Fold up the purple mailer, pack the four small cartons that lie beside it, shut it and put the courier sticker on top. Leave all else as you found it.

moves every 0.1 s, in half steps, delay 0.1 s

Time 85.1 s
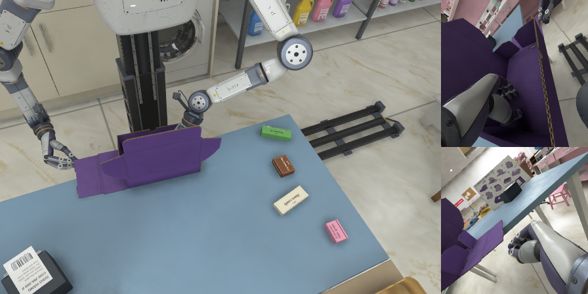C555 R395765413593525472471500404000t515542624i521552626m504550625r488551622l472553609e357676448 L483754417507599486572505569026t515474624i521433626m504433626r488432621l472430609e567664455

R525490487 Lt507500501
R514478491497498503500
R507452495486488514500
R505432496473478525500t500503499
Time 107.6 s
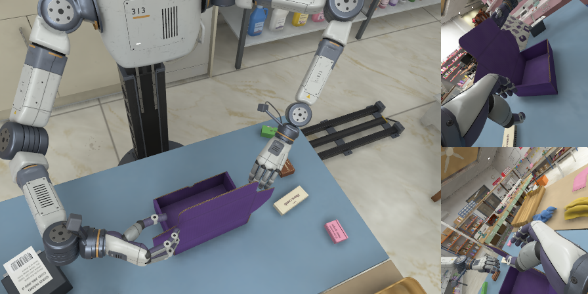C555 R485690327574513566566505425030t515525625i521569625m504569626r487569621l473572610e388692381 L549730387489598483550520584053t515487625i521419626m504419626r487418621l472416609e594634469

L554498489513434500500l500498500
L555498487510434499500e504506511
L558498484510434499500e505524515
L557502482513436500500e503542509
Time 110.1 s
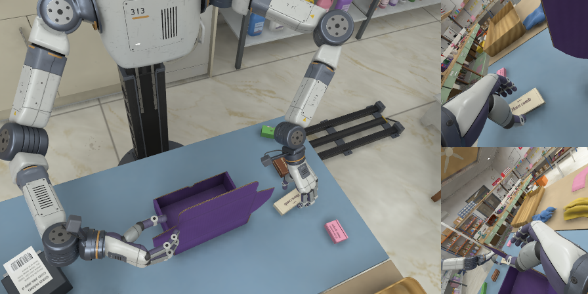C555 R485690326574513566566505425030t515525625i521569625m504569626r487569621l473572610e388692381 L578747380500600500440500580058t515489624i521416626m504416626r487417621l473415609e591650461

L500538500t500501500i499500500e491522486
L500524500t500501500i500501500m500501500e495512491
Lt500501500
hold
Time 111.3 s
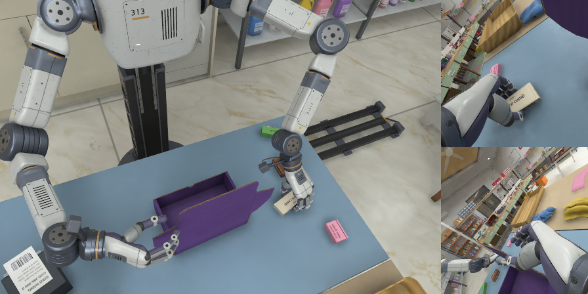C555 R485690326574513566566505425030t515525625i521569625m504569626r487569621l473572610e388693381 L578755380500600500440500580041t516481624i521425625m504425625r487426622l473427609e590654459

hold
hold
Lt499483497
hold
L500470500
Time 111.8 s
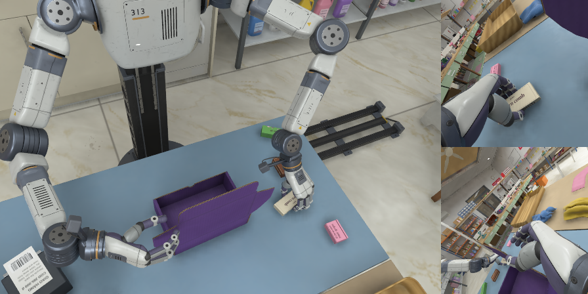C555 R485690326574513566566505425030t515525625i521569625m504569626r487569621l473572610e388693381 L578755380500600500440500580040t516480624i521426625m504426625r488427622l473429609e590654459

L500414500
L486378503500510500500e520430533
L458382513500526500500e520426539
L430414523500544500500e515442535
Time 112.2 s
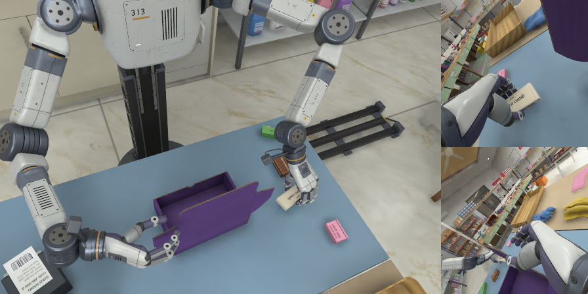C555 R485690326574513566566505425030t515525625i521569625m504569626r487569621l473572610e388692381 L578741380500600500441500581040t516481625i521426625m504426625r488427622l473429609e592646463

L409462530503556501500e511474530
L399488527503564501500e504500518
L394502525501566502500
L395500514500566500500
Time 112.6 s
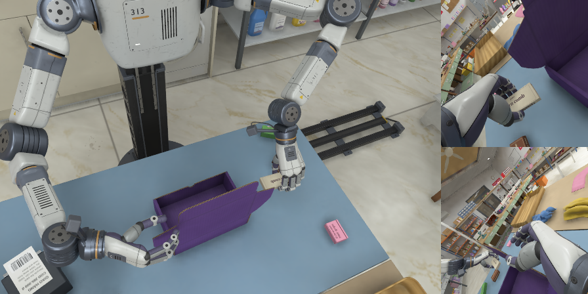C555 R485690326574513566566505425030t515525625i521569625m504569626r487569621l473572610e388693381 L561730385500600500474500597040t516481625i521426625m504426625r488427622l473429609e594640469

L393500502500566500500
L386500485501568502500
L386500466501566502500e465486413
L384500448500566500500e449480393
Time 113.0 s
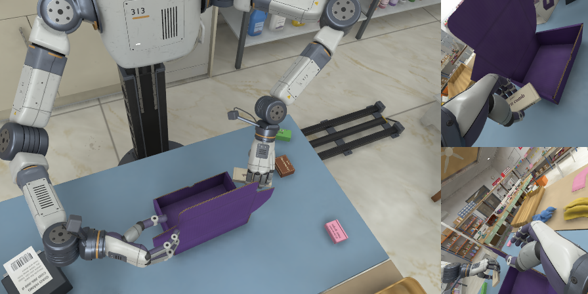C555 R485690326574513566566505425030t515525625i521569625m504569626r487569621l473572610e388693381 L539730386500600500521500598040t515481625i521426625m504426625r488427622l473429609e592638461

L382500436501566502500e432478382
L392500436501560502500e415460380
L413498446498548501500e415456399
L433498454497538499500e440492434
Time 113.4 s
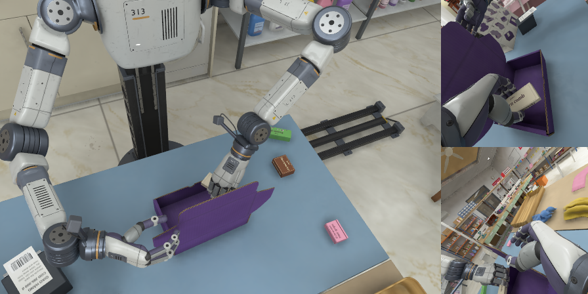C555 R485690326574513566566505425030t515525625i521569625m504569626r487569621l473572610e388693381 L515730374500600501562499579040t515481625i521426625m504426625r488427622l473429609e579633438

L439498460498534501500e474548469
L432506458501540502500
L421514452500548500500
L433514460500538500500
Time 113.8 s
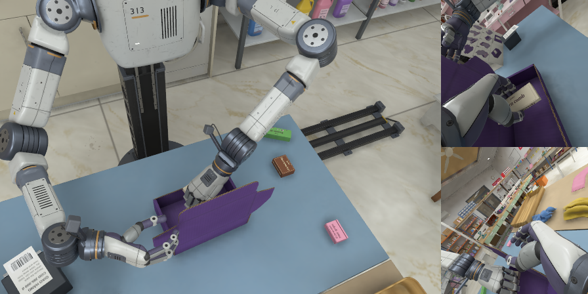C555 R485690326574513566566505425030t515525625i521569625m504569626r487569621l473572610e388692381 L502730365500600500580499560040t515481625i521426625m504426625r488427622l473429609e570639428

L461506480498520501500
L492500494498504501500
L503498503
hold
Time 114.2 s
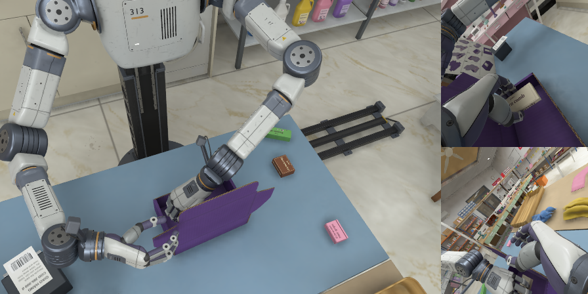C555 R484690326574513566566505425030t515525625i521569625m504569626r487569621l473572610e388692381 L492732360500600500590500544040t515481625i521426625m504426625r488427622l473429609e564649424

L503510497t499482496i500509499
L500540489
L503570484e479554495
L507586483e473568497
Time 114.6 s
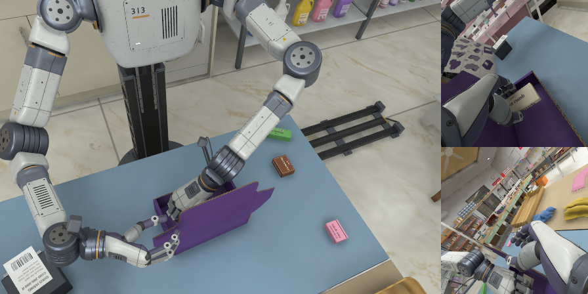C555 R485690326574513566566505425030t515525625i521569625m504569626r487569621l473572610e388692381 L493735359500600500589500545040t515481624i521426626m504426625r488426622l473429609e563652424

L509586484e469570496
L505572490e475554502
L501548496
L499522498
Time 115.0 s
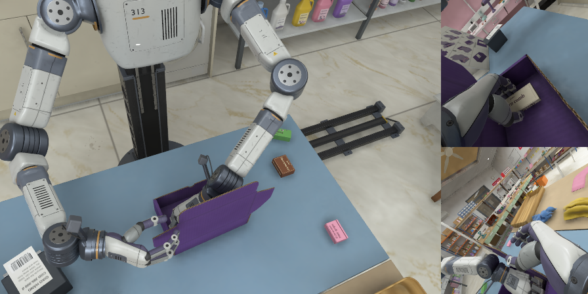C555 R485690326574513566566505425030t515525625i521569625m504569626r487569621l473572610e388693381 L494752356500600501589500545040t515481624i522426626m504426625r488426622l473429609e558665423

hold
hold
L500500500500502500500
hold
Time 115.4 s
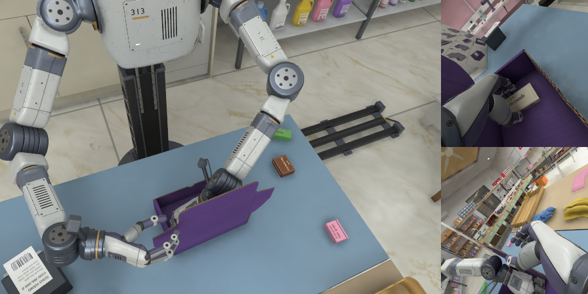C555 R485690326574513566566505425030t515525625i521569625m504569626r487569621l473572610e388693381 L494754356500600500589500545040t515481624i522426626m504426625r488426622l473429609e557667423

hold
Lt500484496i499508498m501504499r500502499
Lt500493499i500504500m500502500r500501500
Lt500501500i500499500m500499500r500499500
Lt500502500i500497500m500497500r500498500l500497500
Lt500504500i500495500m500495500r500496500l500495500
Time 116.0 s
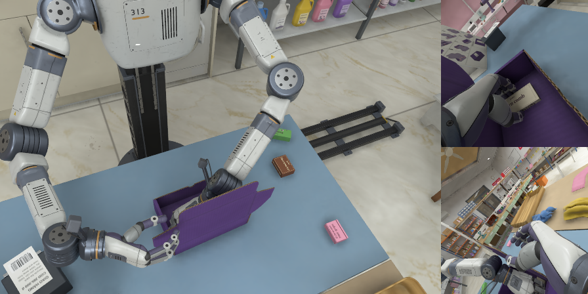C555 R485690326574513566566505425030t515525625i521569625m504569626r487569621l473572610e388693381 L494754356500600500590500544042t515482624i521426626m504425626r488426622l473429609e557667423

Lt500505500i500494500m500494500r500495500l500491500
Lt500503500i500497500m500495500r500496500l500492500
L500500500m500496500l500494500
hold
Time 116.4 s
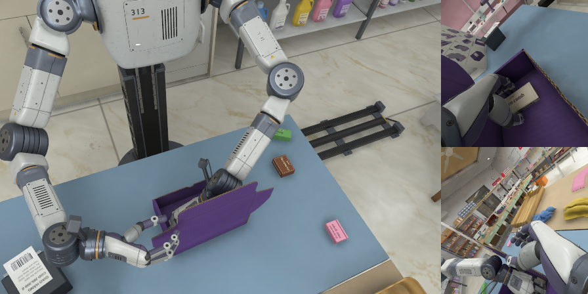C555 R485690326574513566566505425030t515525625i521569625m504569626r487569621l473572610e388693381 L494754356500600500590500544052t515487624i521420626m504420626r488421622l473420609e557667423

L498468505r500499500
L494424513m500498499l500499500
L496390518500498500500m500499499r500499500e540408500
L499384526m500501500e540402505
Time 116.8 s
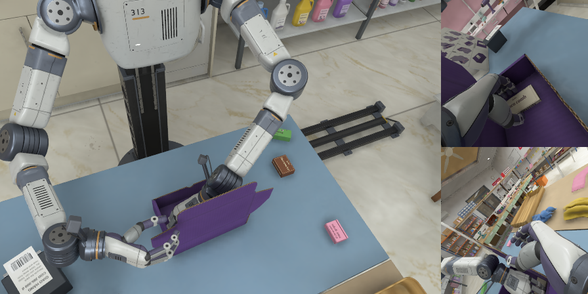C555 R485690326574513566566505425030t515525625i521569625m504569626r487569621l473572610e388693381 L494750356500600500590500544053t515487624i521420626m504418626r488420622l473418609e560662423

L526414548500490500500e554404525
L559456577502480499500e569414550
L589486600502472499500m500501500e581430573
L596494608503468501500e591470599
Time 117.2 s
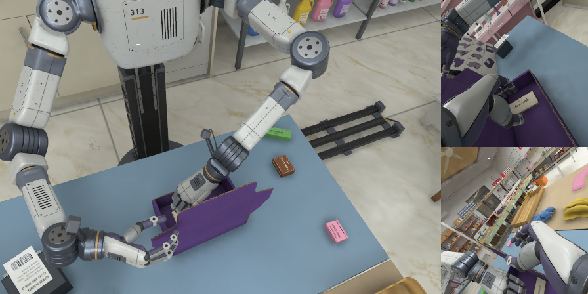C555 R484690326574513566566505425030t515525625i521569625m504569626r487569621l473572610e388693381 L498730366501600499586500550053t515487624i521420626m504418625r488419622l473417609e570642428

L594498609501468502500e592498620
L593500605501468502500e583512632
L595500604502470499500
L593500605502470499500m500501500
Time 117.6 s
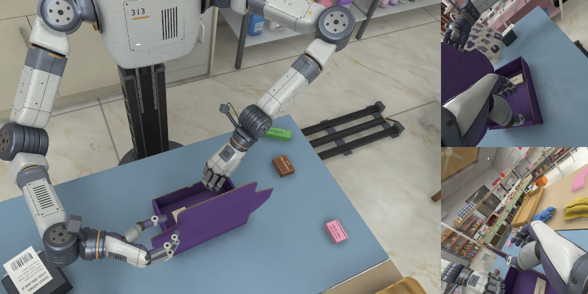C555 R485690326574513566566505425030t515525625i521569625m504569626r487569621l473572610e388693381 L515729385500600499575501566052t515487624i521420626m504419625r488419622l473417609e588639452

L593500605502470499500
L593500605502468499500
L594500602502470499500
L592500603500470500500e487508679
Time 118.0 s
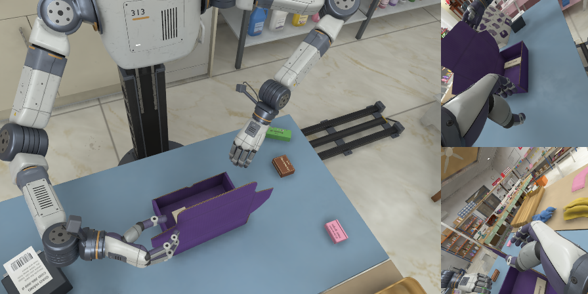C555 R485690326574513566566505425030t515525625i521569625m504569626r487569621l473572610e388693380 L537729410500600500556500583052t515487624i521420626m504419625r488419622l473417609e597641485

L592498603500470500500e470506676
L595500606502468499500
L594502602502470499500
L591506601502470499500
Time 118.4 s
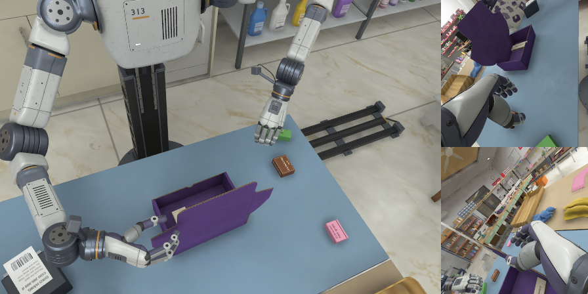C555 R485690326574513566566505425030t515525625i521569625m504569626r487569621l473572610e388693381 L556729431500600499537501593052t515487624i521420626m504420625r488419622l473417609e592642520

L574530582502476499500
L551560554502484499500
L526560525
L509532507500498500500
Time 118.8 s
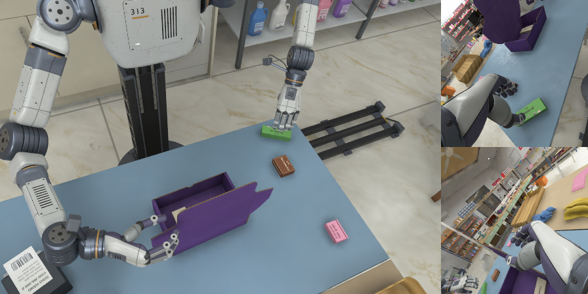C555 R484689326574513566566505425030t515525625i521569625m504569626r487569621l473572610e388693381 L570735448500600500521500598052t515487624i521420626m504420625r488419622l473417609e583640537

L503506501
hold
hold
hold
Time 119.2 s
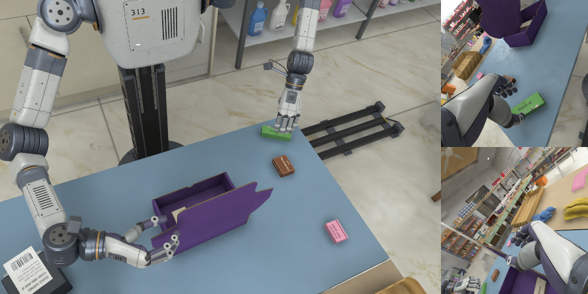C555 R485690326574513566566505425030t515525625i521569625m504569626r487569621l473572610e388693381 L572739449500600500520500598052t515487624i521420626m504420625r488419622l473417609e584640536

L501526497500496500500t500499500i500501500m500501500r500501500l500501500
L501548497500494500500t500495500i500503500r500503500l500503500
L499554498t500498500m500502500
L500546500500498500500t500495500i500503500r500503500l500503500
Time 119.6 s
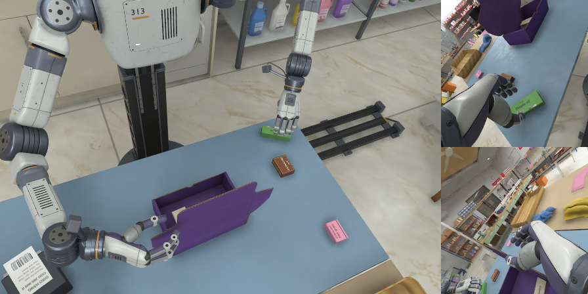C555 R485690326574513566566505425030t515525625i521569625m504569626r487569621l473572610e388693381 L572743449500600500518500598050t515485624i521421626m504420625r488420622l473418609e586641533

L500540500t500499500m500503500
L500538500t500494499i500504499m500501499
L500526500t500501500i500500499m500502500
L498512501t500501500i500499500
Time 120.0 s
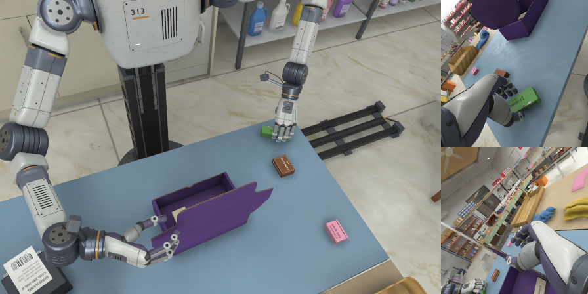C555 R485690326574513566566505425030t515525625i521569625m504569626r487569621l473572610e388693381 L572752448500600500517500598043t515481624i521424626m504423625r488423622l473421609e590643525

hold
Lt500499500i500501500r500501500
L500500500t500489500i500512500m500512500r500512500l499511500
hold
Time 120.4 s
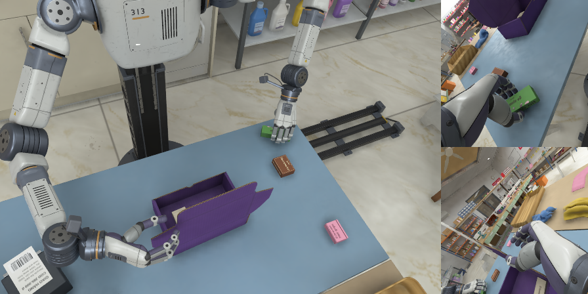C555 R485690326574513566566505425030t515525625i521569625m504569626r487569621l473572610e388693381 L572753449500600500517500599043t515482624i521424625m504424625r488423622l473421609e591643523

Lt500499500i500499500m500499500r500505500l500505500
Lt501494498i499499499m500496499r500499500
Lt501486496i499502498m500498498
Lt501484496i500506498m500502499r500502499
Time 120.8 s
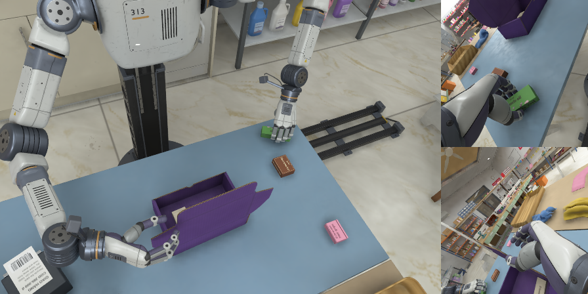C555 R485690326574513566566505425030t515525625i521569625m504569626r487569621l473572610e388693381 L572754448500600500517500599035t515478624i521428625m504428625r487430622l473430610e591643523

Lt500488497i500508498m500503499r500505499
Lt500487497i500511498m500505499l500502500
hold
hold
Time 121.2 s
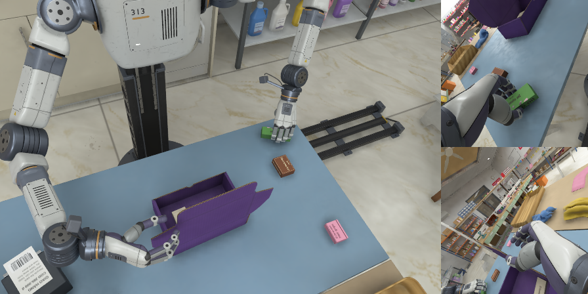C555 R485690326574513566566505425030t515525625i521569625m504569626r487569621l473572610e388693381 L572754448500600500517500599031t516475624i521428625m504429624r487430622l473430610e591643523

Li500509499m500503500
hold
hold
L502494499
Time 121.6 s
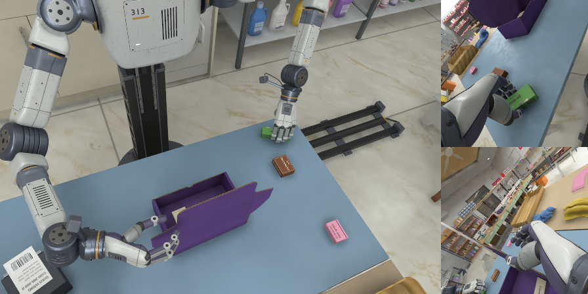C555 R485690326574513566566505425030t515525625i521569625m504569626r487569621l473572610e388693381 L572754448500600500517500599031t516476624i521429625m504429625r487431622l473431610e591643523

L500482500
L500472500
L498470501
L498470501
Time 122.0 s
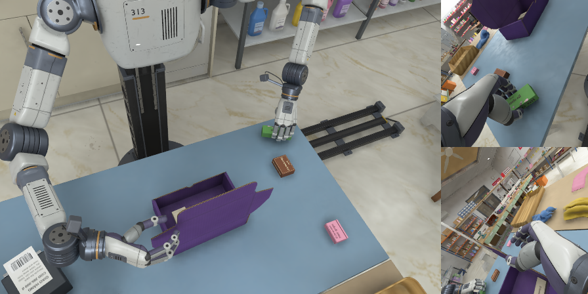C555 R485690326574513566566505425030t515525625i521569625m504569626r487569621l473572610e388693381 L572751448500600500517500599031t516476624i521429626m504429625r487431622l473431610e589642527

L500470500e483494529
L500470500
L500470500
L498470501
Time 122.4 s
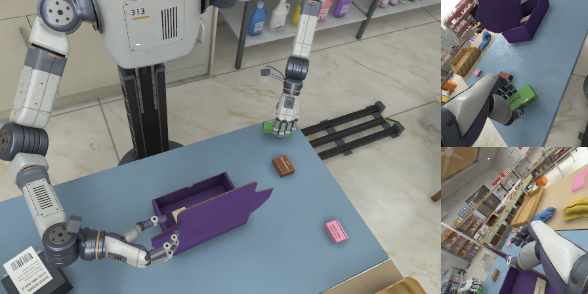C555 R485690326574513566566505425030t515525625i521569625m504569626r487569621l473572610e388693381 L572744448500600500517500599031t516476624i521429626m504429625r487431622l473431610e586641532

L499468498t499485497i500509498r501504499
L486450479500506500500
L466428453500516500500
L442434421500528500500
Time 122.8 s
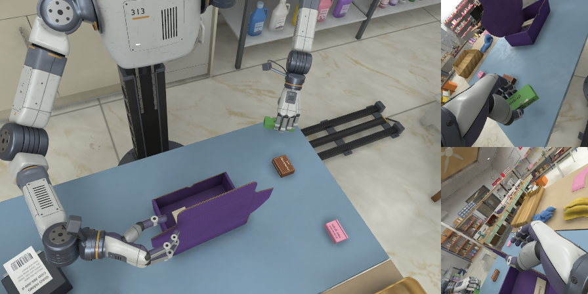C555 R485690326574513566566505425030t515525625i521569625m504569626r487569621l473572610e388693381 L571737447500600500518500598031t516476624i521429625m504429625r488431622l473431610e584640536

L425466397500536500500
L415492382500540500500
L417502379500540500500e551516333
L415502382500542500500
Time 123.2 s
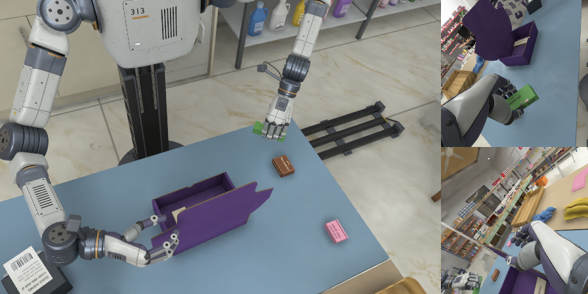C555 R485690326574513566566505425030t515525625i521569625m504569626r487569621l473572610e388693381 L557728428500600500541500591031t516476624i521429625m504429625r488431622l473431610e593642518

L413498380500542500500
L412498383500540500500
L413498382498540501500e479508333
L413500380498542501500e464510341
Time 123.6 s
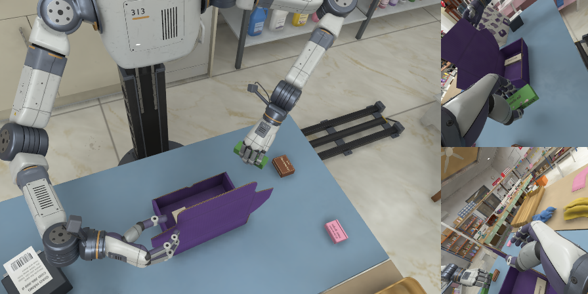C555 R485690326574513566566505425030t515525625i521569625m504569626r487569621l473572610e388693381 L542729407500600501562499578031t516476624i521429625m504429625r488431622l473431610e597644483

L415500382498542501500e449520351
L418504389500538500500e440530368
L424510400498534501500e434540386
L447512430498524501500e450532424
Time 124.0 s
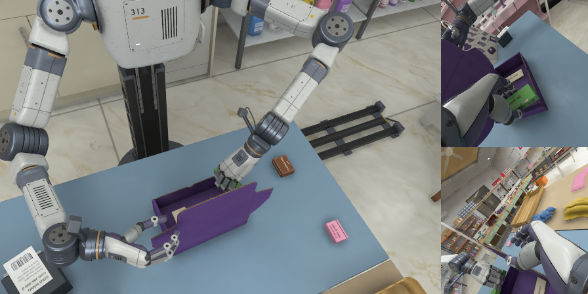C555 R485690326574513566566505425030t515525625i521569625m504569626r487569621l473572610e388692381 L523729380500600501584499554031t516476624i521429625m504429625r488431622l473431610e587648452

L476506468498512501500
hold
hold
hold
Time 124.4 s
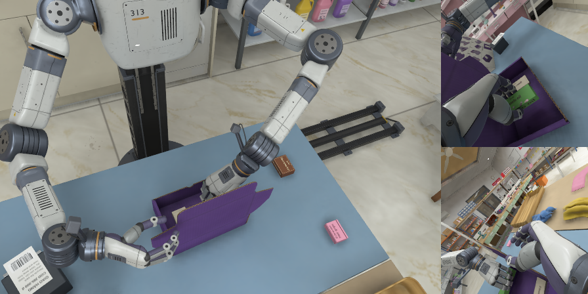C555 R485690326574513566566505425030t515525625i521569625m504569626r487569621l473572610e388693380 L515731371500600500590500544031t516476624i521429625m504429625r488431622l473431610e581652442

hold
L503532490
L507566483
L510590480
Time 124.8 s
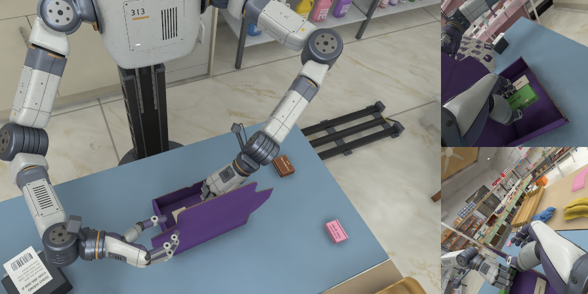C555 R485690326574513566566505425030t515525625i521569625m504569626r487569621l473572610e388693380 L516732370500600500590500544031t516476624i521429625m504429625r488431622l473431610e580654442

L510588480e470556487
L506574487
L502552493
L501528497
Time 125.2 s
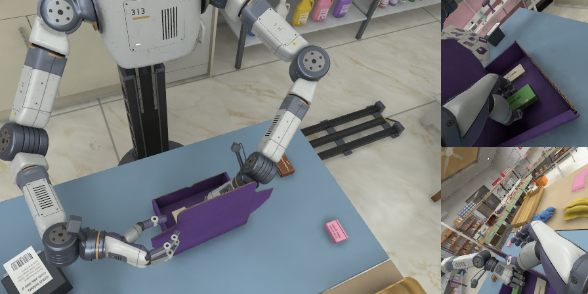C555 R485690326574513566566505425030t515525625i521569625m504569626r487569621l473572610e388692381 L517750367500600500590500544031t516476624i521429625m504429625r488431622l473431610e575665439

hold
hold
hold
Lt499489497i500506498r500502499
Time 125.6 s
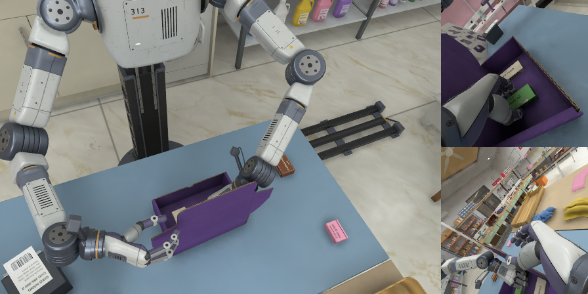C555 R485690326574513566566505425030t515525625i521569625m504569626r487569621l473572610e388692381 L517753366500600500590500544031t516476624i521430625m504430625r488431622l473431610e573668439

Lt500496500i500502500m500501500r500501500
Lt500501500i500499500m500499500r500499500l500499500
Lt500503500i500497500m500497500r500497500l500496500
Lt500504500i500495500m500495500r500495500l500495500
Ll500496500
Lt500503500i500499500m500498500r500496500l500494500
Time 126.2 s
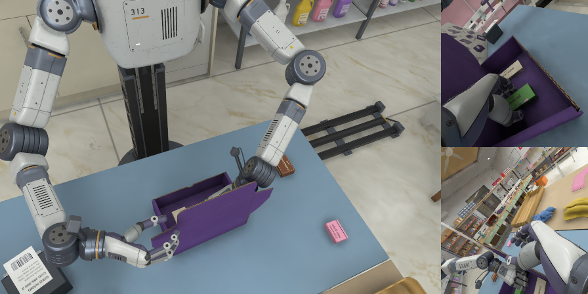C555 R485690326574513566566505425030t515525625i521569625m504569626r487569621l473572610e388693381 L518753366500600500590500544039t516480625i521425625m504426625r488427622l473427610e573668439

hold
L499492503i499500500
L496456508
L493414515t500501500i500499500m500499500r500499500l500499500e533436509
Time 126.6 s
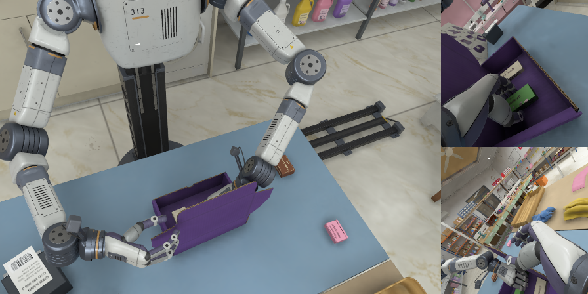C555 R485690326574513566566505425030t515525625i521569625m504569626r487569621l473572610e388693381 L517752367500600500590500544042t516482624i521425625m504424625r488424622l473422610e574668439

L493390522e540418516
L503394531t499503500i500497500m500497500r500497500l500497500
L538426548
L579462565t500504500i500496500m500496500r500496500l500496500
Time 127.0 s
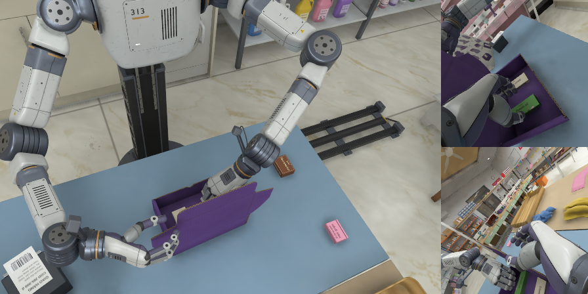C555 R485690326574513566566505425030t515525625i521569625m504569626r487569621l473572610e388693381 L517731372500600499590500544046t515484624i521422625m504422625r488422622l473420610e581654442

L606490577e555488601
R503500501 L616498580501502502500t500505500i500496500m500496500r500496500l500496500e548490606
L613500579
L611502579502502499500t500505500i500496500m500496500r500496500l500496500
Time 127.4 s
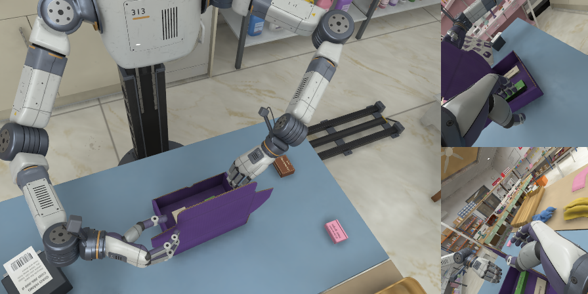C555 R485690326574513566566505425030t515525625i521569625m504569626r487569621l473572610e388693381 L538729387500600499590501544055t515488625i521418625m504418625r487418622l473415610e591650461

L611502579502502499500t500503500
L613502579t500504500i500496500m500496500r500496500l500497499e515488590
L613506579502502499500i500497500
L607514572t500503500i500497500m500497500r500497500l500498499
